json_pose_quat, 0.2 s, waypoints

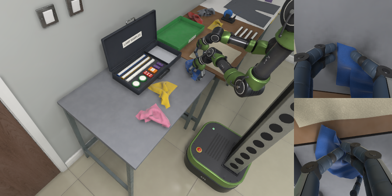R 498 -152 867, -3 0 -100, -100 3 3, 0, tips 0 -7 145, 12 4 147, -12 4 148. L 434 -11 820, -2 0 -100, 100 8 -2, 27, tips 0 22 145, 12 -21 147, -12 -21 147. Base. Camera 115 1000 1761, 37 -52 -77, -77 -63 5
{"right": {"position": [0.498, -0.152, 0.867], "rotation": [0.011, 0.696, -0.718, -0.011], "gripper": 0.000, "thumb": [0.000, -0.007, 0.145], "index": [0.012, 0.004, 0.147], "middle": [-0.012, 0.004, 0.148]}, "left": {"position": [0.434, -0.011, 0.820], "rotation": [0.007, -0.678, -0.735, 0.009], "gripper": 0.027, "thumb": [0.000, 0.022, 0.145], "index": [0.012, -0.021, 0.147], "middle": [-0.012, -0.021, 0.147]}, "base": [0.000, 0.000, 0.000]}

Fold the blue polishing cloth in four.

{"right": {"thumb": [0.000, 0.004, 0.140], "index": [0.012, -0.006, 0.143], "middle": [-0.012, -0.007, 0.143]}, "left": {"position": [0.435, -0.013, 0.816], "rotation": [0.006, -0.677, -0.736, 0.007], "gripper": 0.026, "middle": [-0.012, -0.021, 0.146]}}
